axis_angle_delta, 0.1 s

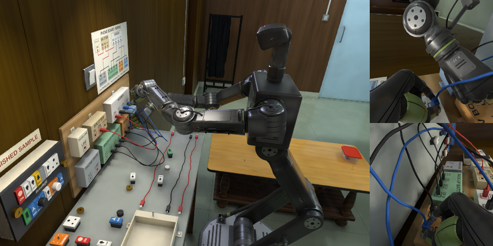R 681 -119 91, 75 5 -66, -6 100 1, 3, tips 18 34 124, 16 58 125, 7 45 63, -10 43 56, -22 42 51. L 683 -127 228, 75 -5 -66, 6 100 -1, 2, tips 17 -36 124, 16 -60 126, 7 -45 63, -10 -43 56, -22 -42 51. Base. Camera 215 1098 794, 13 -88 -46, -98 -17 5

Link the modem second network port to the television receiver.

right position: 1.1 -0.3 -0.1; rotation: -0.03 -0.75 -0.66 0.8; gripper: 0.0; thumb: 0.1 3.2 -1.5; index: 0.7 -3.2 -1.7; middle: 0.0 0.0 0.0; ring: 0.0 0.0 0.0; little: 0.0 0.0 0.0
left position: 0.9 0.6 -0.4; rotation: 0.35 -0.24 0.91 0.6; gripper: 0.0; thumb: 0.3 -3.2 -1.6; index: 0.7 3.5 -1.8; middle: 0.0 0.0 0.0; ring: 0.0 0.0 0.0; little: 0.0 0.0 0.0
base: 0.0 0.0 0.0
